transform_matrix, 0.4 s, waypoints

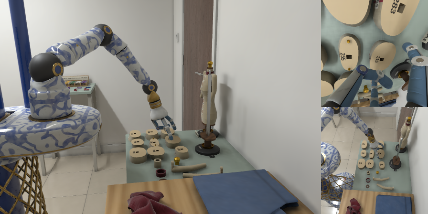R 520 261 56, 28 -8 -96, 91 -29 29, 107, tips 0 28 100, 68 39 147, -67 39 147. Base. Camera 331 -967 533, 13 96 -26, 99 -14 -2
matrix: 0.306 0.910 0.279 0.520 0.952 -0.294 -0.084 0.261 0.006 0.292 -0.957 0.056; gripper: 0.107; thumb: 0.000 0.028 0.100; index: 0.068 0.039 0.147; middle: -0.067 0.039 0.147
base: 0.000 0.000 0.000

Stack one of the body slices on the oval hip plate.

matrix: 0.304 0.911 0.280 0.520 0.953 -0.293 -0.083 0.262 0.006 0.292 -0.957 0.050; gripper: 0.106; thumb: 0.000 0.027 0.098
